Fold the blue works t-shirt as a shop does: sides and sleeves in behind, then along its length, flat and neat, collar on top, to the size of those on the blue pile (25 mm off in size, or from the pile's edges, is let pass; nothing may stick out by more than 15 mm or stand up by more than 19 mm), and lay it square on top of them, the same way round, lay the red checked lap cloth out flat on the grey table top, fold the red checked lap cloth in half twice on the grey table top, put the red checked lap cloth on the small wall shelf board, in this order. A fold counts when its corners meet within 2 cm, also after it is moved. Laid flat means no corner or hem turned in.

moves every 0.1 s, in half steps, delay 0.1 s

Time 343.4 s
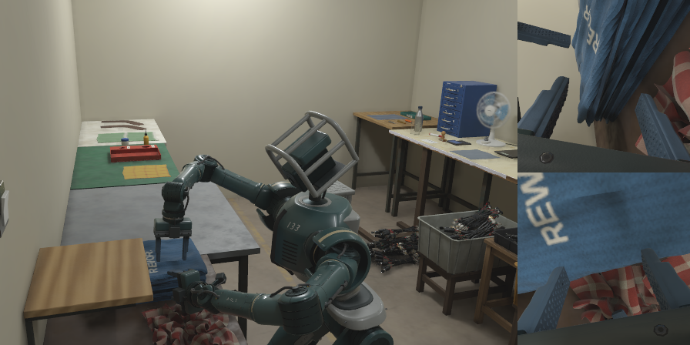C518 R432687598494600493595508531070e450635675 L437692568439525575516597481065e522654478

R499498502
hold
hold
R500500500500500500503 L501498496498494496500
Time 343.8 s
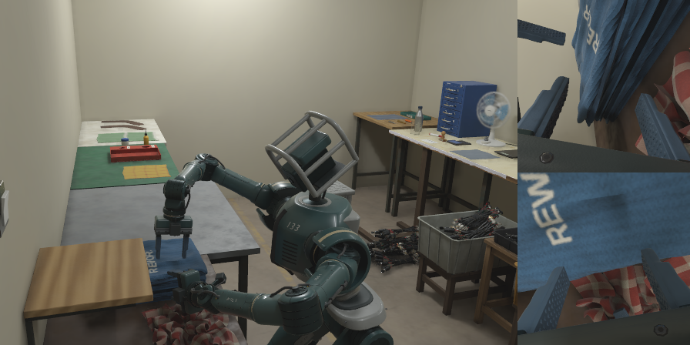C518 R432686599492599492595510531070e450634676 L437692568439525575516597481065e522655478

R500500500500500503507 L503494492495488494505
R498500499501500506500 L504490488491482489500
R497498500501500506504 L506490485489476485504e513496495
R497498500501500506500 L507490480486474482500e515496493
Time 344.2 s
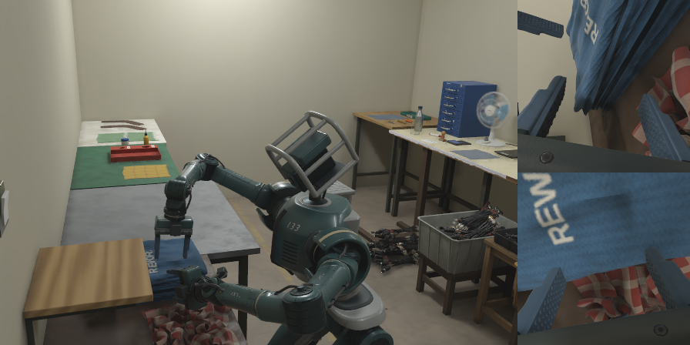C518 R432686599489599493594512531081e450634676 L438691566433533567524594478073e524654478

R498498499501500506505 L508490479486474482504e506494499
R498498499500500507500 L508488481486474482500e502480501
R497498500500500507504 L509488480487472484503e494474508
R497500500501500506500 L509490480487472484500
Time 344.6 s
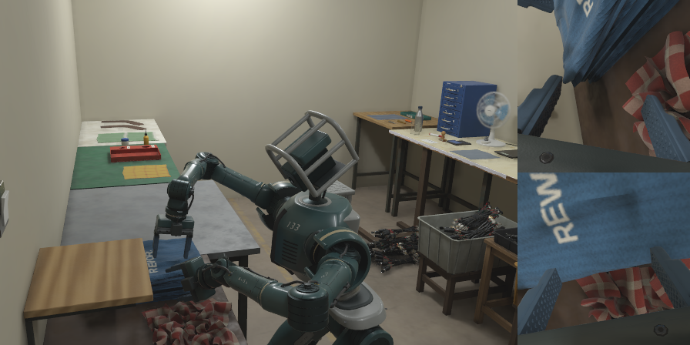C518 R431685599485599493594517531090e450633676 L440689561427548549541588475080e526652477

R498498499501500506503 L508490479487474484504
R498500499501500506500 L507496480489474480500
R497500500499500504500 L507502480495474477504
R496502499498500503500 L507508480497474476500
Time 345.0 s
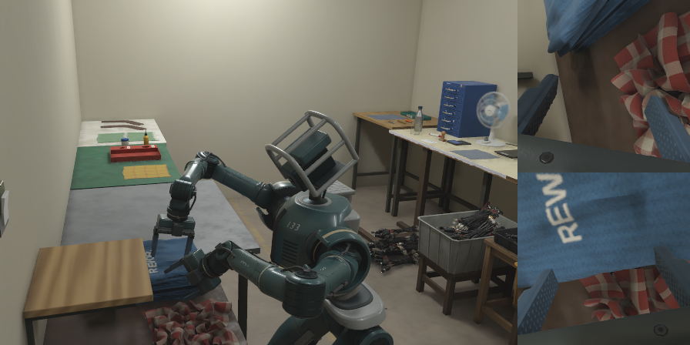C518 R431685599481598494593520531093e451632676 L442687557428562530558578479087e524645479

R496502499498500503505 L507508480499474477504
R497502500500500503500 L507508480499474477500
R497500500500500503503 L507508480499474477504
R497500498499500504500 L507506480496474478500
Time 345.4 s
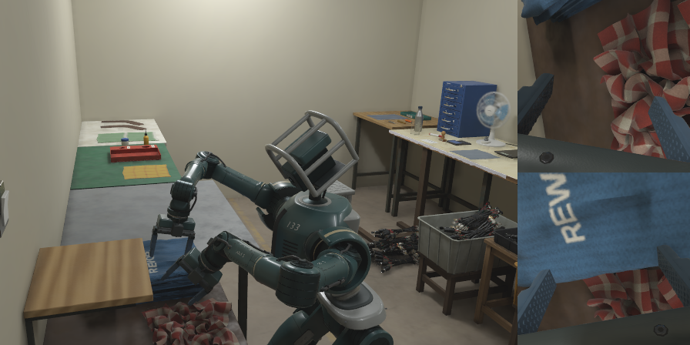C518 R430685599478597493592523531101e451632677 L443689552437576514576565493096e520640483

R497502498 L507506483496476478504
R496502499498500503500 L508506481499476477500
R496502499498500503505 L508506481499474477504
L510506483497474476500e483480520
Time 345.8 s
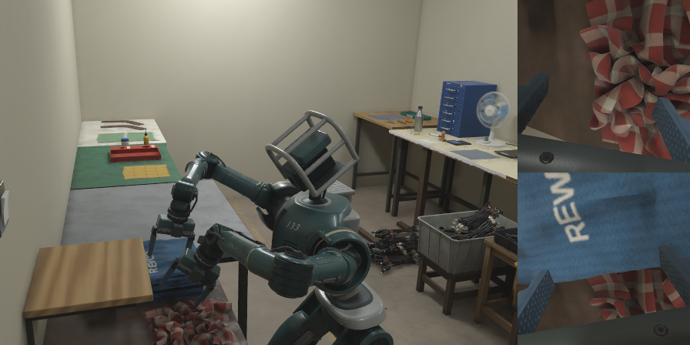C518 R429686598476597492592526530105e451633677 L445690549448585504585552506103e517637486

R497500500500500503503 L510506483497474476504e483480520
R496500499499500504500 L510506483499474477500e484486518
L510506483498476479500
R498502499499500502500 L508504486497482483500
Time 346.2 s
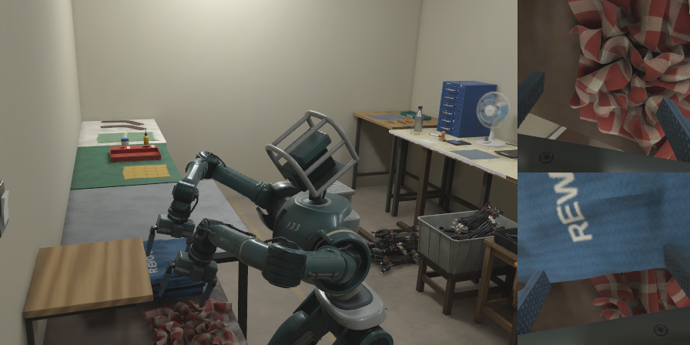C518 R428686598473596491591528530109e451633677 L447692545464593494590537523108e513633490

R498500499499500502500 L504502491499486487500
hold
hold
hold
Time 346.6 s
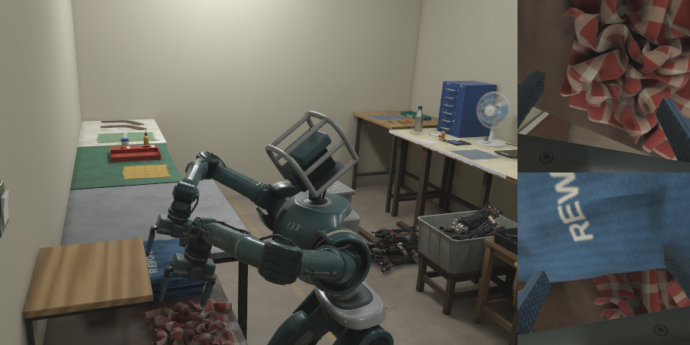C518 R428686598473596491591529530109e451633677 L448692544472596491591530530108e511633492

B497502500
B488507500
B476515500
B465522500
B456527500
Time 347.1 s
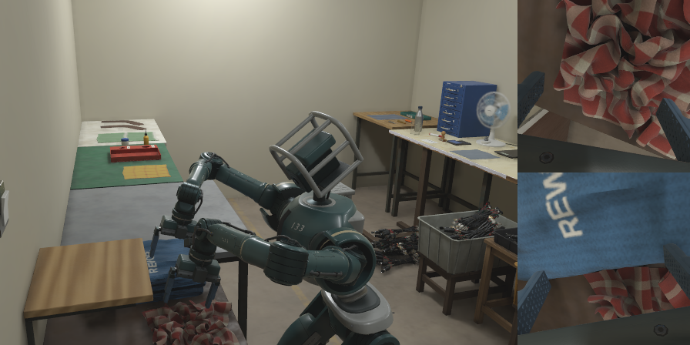C518 R433686597473596491591529530109e457633676 L454692542472596491591529530108e517633490

B450530500
B449531500
B451530500
B456527500
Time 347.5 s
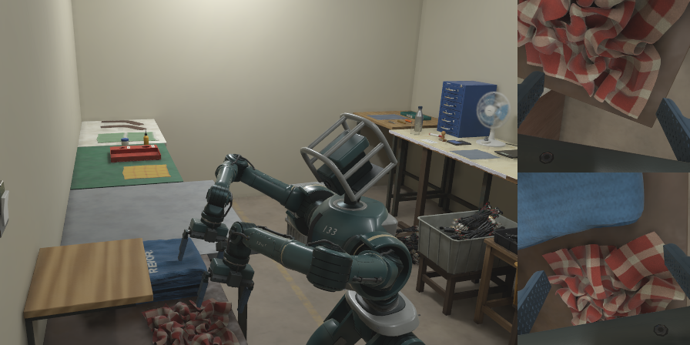C518 R457686591473596491591529530109e480633670 L478692537472595491591530530108e541633485

L500500500 B464522500
B475516500
B487508500
hold
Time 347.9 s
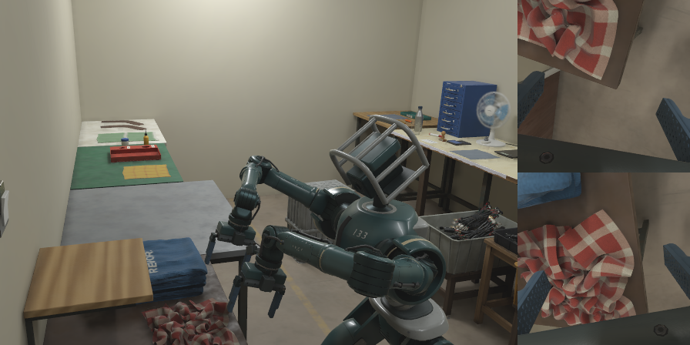C518 R476686587472596491591529530109e499633666 L496692532471595491591530530108e559633480

hold
hold
hold
hold
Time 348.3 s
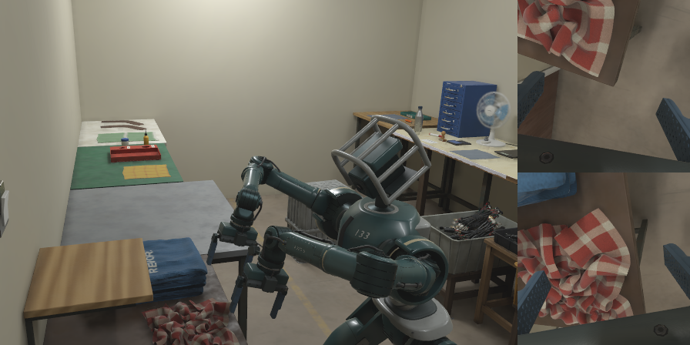C518 R476686587473596491591529530109e499633666 L497692532472595491591530530108e560633480

R500502500 L500502500
R497510500500496500500 L498508499
R496520502500492500500 L496518499
R492534504500488500500 L493530500
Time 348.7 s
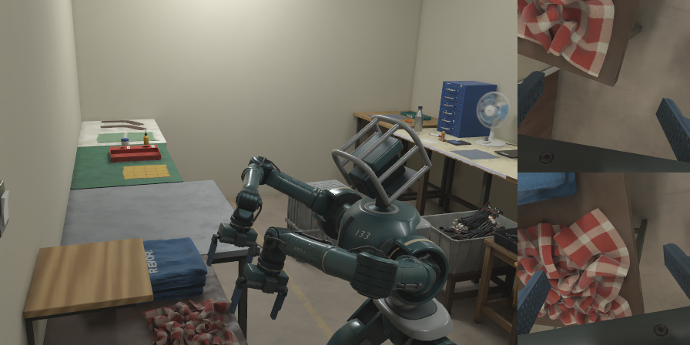C518 R476687587473596490590529532109e499633666 L497693532472595491591530530108e560633480

R489544505500484500500 L490538500
R489550505500482500500 L488542499
R489552505499482502500 L490542497
R488550506499482502500 L490542500
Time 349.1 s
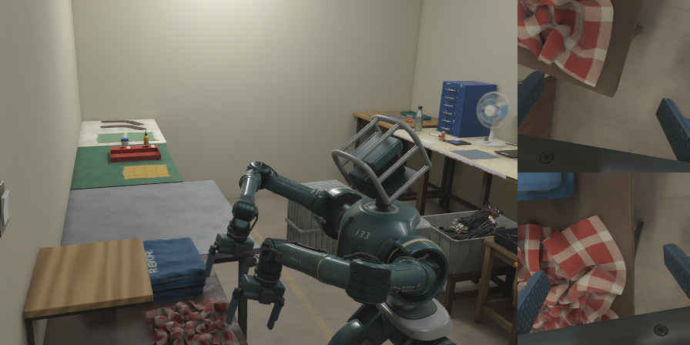C518 R474697588474596487586529542109e498639668 L495702532472596491591530530108e557637480

R488550506500482500500 L490542500
R489550505500484500500 L490542497e489512505
R490550503500486500500 L491542499
R495552504 L496540499
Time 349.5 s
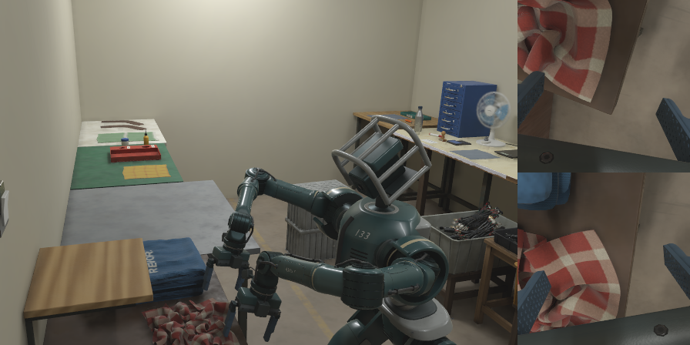C518 R472708589476596484580529553109e497645670 L492711531472595491591530530108e555641481

R498550503500496500500e496518499 L500538500
R499538502e497510498 L500530500
R499526502 L500522500
R500514500
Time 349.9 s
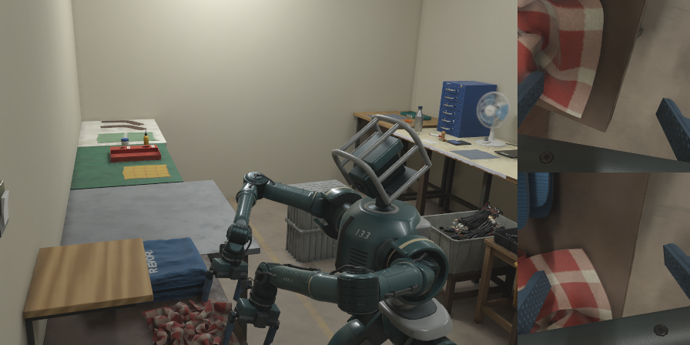C518 R471718589476596483578529556109e496649670 L492718531472595491591530530108e553644481

L500502500
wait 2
R500500500
hold
R500502500 L500502500
R500504500 L500504500
R500506500 L500506500
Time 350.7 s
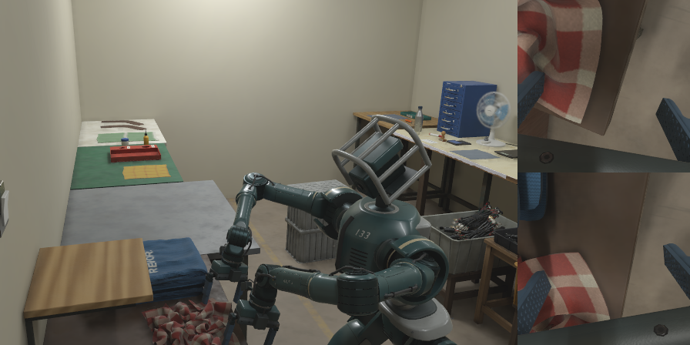C518 R471719589476596483578529555109e496650670 L492719531472595491591530530108e553645481

R500508500499502502500 L500508500
R500508500 L500508500
R500508500 L500508500
L498506499
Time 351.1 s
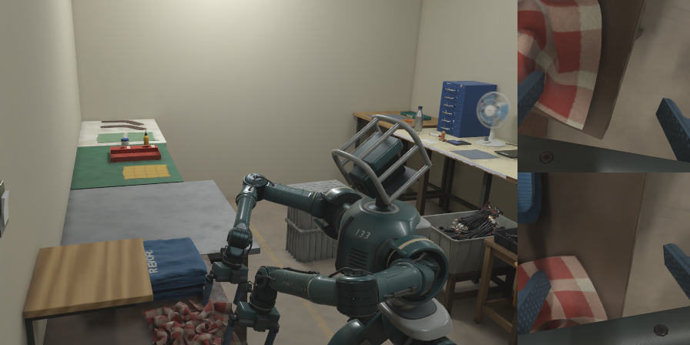C518 R471721589475595483578530555109e496651670 L492721531472595491591530530108e552646481

R500504500 L500506500500502497500
L500506500
R500500500 L500500500500500500500
hold
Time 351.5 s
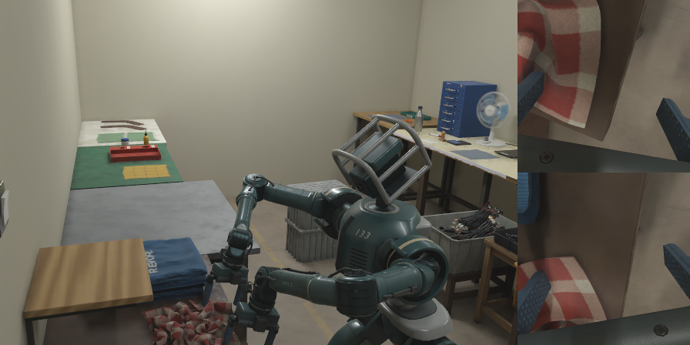C518 R471721589475595483578531554109e496651670 L492721531471595491591530529108e552646481

hold
hold
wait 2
R502502501 L503502500501498498500
R506502502501502498500 L508502503
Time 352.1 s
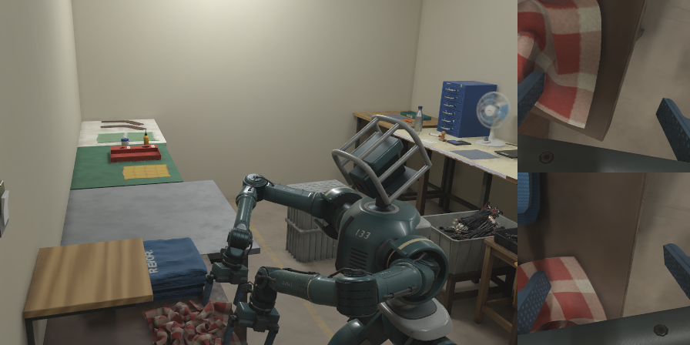C518 R471721589475595483578530555109e496651670 L492721531471595491591530529108e552646481

R513502502501506498500 L512502504
R519502501500508500500 L517502504
R522502501500510500500 L518502506
R522502501501510498500 L517502507
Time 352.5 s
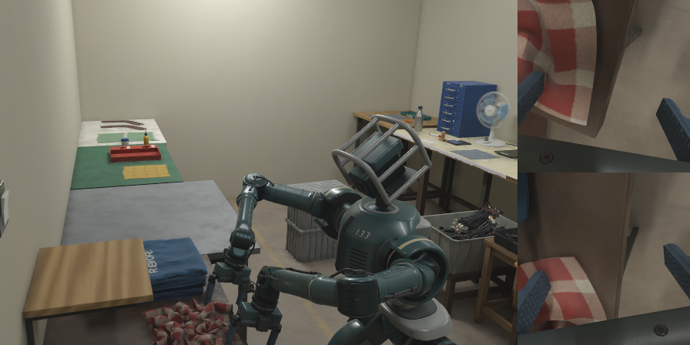C518 R474721590474595484581530551109e496651670 L495721532471595491590530530108e553646480

R522502501501510498500 L517502507
R522502501501510498500 L517502507
R522502501501510498500 L517502507
R522502501501510498500 L515502506
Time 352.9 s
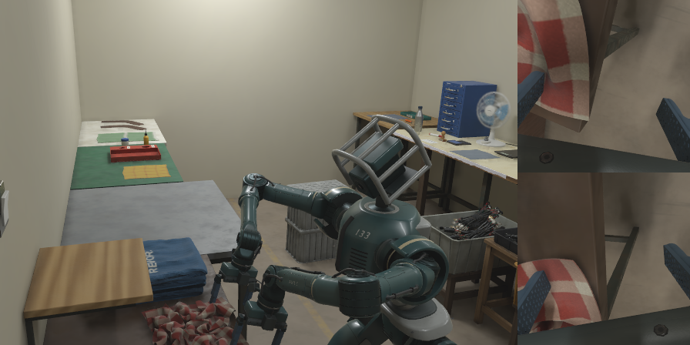C518 R478721590473595486584530545109e496650670 L498721533471595491590530530108e553645480

R522502501498510499500 L517502504
R520502502498510499500 L518502506
R520502502501510498500 L517502507
R520502499501510498500 L515502506
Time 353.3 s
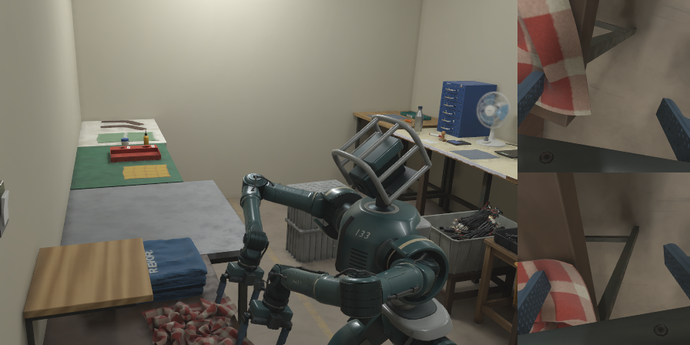C518 R483721590472595487587530538109e495650669 L501721535471595491591530530108e554645480

R520502499501510498500 L517502504
R522502501501510498500 L518502506
R517502500501508498500 L514502505
R510502500500506497500 L508502503
